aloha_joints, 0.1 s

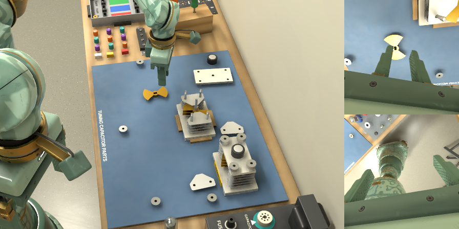R joints 137 47 -102 106 -101 127 -166, 385 -221 1308, -1 0 -100, 0 -100 0, 110. L joints 69 84 -88 116 102 -85 66, 344 424 958, 0 1 -100, 14 -99 0, 31. Torso joints 408. Base. Camera 663 -512 1864, -20 65 -73, 95 30 0
[1.212, 1.468, -1.529, 2.018, 1.780, -1.480, 1.158, 0.28, 2.389, 0.813, -1.776, 1.843, -1.766, 2.211, -2.890, 1.00, 0.408, 0.000, 0.000, 0.000]

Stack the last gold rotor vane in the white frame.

[1.128, 1.499, -1.571, 2.030, 1.668, -1.333, 1.426, 0.28, 2.389, 0.813, -1.777, 1.842, -1.767, 2.211, -2.890, 1.00, 0.408, 0.000, 0.000, 0.000]
